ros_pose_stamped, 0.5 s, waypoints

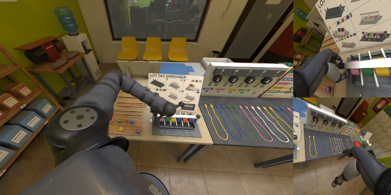R 533 -254 505, 0 0 -100, 100 0 0, 96, tips 15 -12 123, 21 106 124, 4 106 125, -13 107 122, -28 104 102. L 443 289 99, 0 0 -100, -37 -93 0, 22, tips 15 -24 124, 14 -78 126, 6 -44 74, -10 -40 66, -22 -39 60. Base. Head 46 45. Camera 107 60 680, 49 50 -71, 72 -70 0
right_pose: {position: {x: 0.5329, y: -0.2536, z: 0.5049}, orientation: {x: 0.707, y: 0.707, z: -0.001, w: 0.000}}
right_gripper: {position: 0.0960}
right_thumb: {thumb_x: 0.0150, thumb_y: -0.0120, thumb_z: 0.1231}
right_index: {index_x: 0.0211, index_y: 0.1057, index_z: 0.1242}
right_middle: {middle_x: 0.0039, middle_y: 0.1063, middle_z: 0.1253}
right_ring: {ring_x: -0.0125, ring_y: 0.1067, ring_z: 0.1216}
right_little: {little_x: -0.0281, little_y: 0.1044, little_z: 0.1022}
left_pose: {position: {x: 0.4431, y: 0.2893, z: 0.0990}, orientation: {x: -0.982, y: 0.187, z: 0.001, w: 0.001}}
left_gripper: {position: 0.0222}
left_thumb: {thumb_x: 0.0153, thumb_y: -0.0236, thumb_z: 0.1239}
left_index: {index_x: 0.0141, index_y: -0.0779, index_z: 0.1262}
left_middle: {middle_x: 0.0058, middle_y: -0.0437, middle_z: 0.0744}
left_ring: {ring_x: -0.0098, ring_y: -0.0400, ring_z: 0.0658}
left_little: {little_x: -0.0217, little_y: -0.0390, little_z: 0.0595}
base: {forward: 0.0000, left: 0.0000, turn_left: 0.000}
head: {pan: 0.802, tilt: 0.794}

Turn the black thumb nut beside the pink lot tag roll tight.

right_pose: {position: {x: 0.5325, y: -0.2555, z: 0.5046}, orientation: {x: 0.707, y: 0.707, z: 0.000, w: -0.001}}
left_pose: {position: {x: 0.4611, y: 0.3192, z: 0.1001}, orientation: {x: -0.984, y: 0.175, z: 0.002, w: 0.002}}
left_gripper: {position: 0.0180}
left_thumb: {thumb_x: 0.0150, thumb_y: -0.0236, thumb_z: 0.1236}
left_index: {index_x: 0.0152, index_y: -0.0696, index_z: 0.1254}
left_middle: {middle_x: 0.0057, middle_y: -0.0437, middle_z: 0.0745}
left_ring: {ring_x: -0.0099, ring_y: -0.0399, ring_z: 0.0654}
left_little: {little_x: -0.0215, little_y: -0.0390, little_z: 0.0595}
base: {forward: 0.0002, left: 0.0000, turn_left: -0.001}
head: {pan: 0.799, tilt: 0.794}
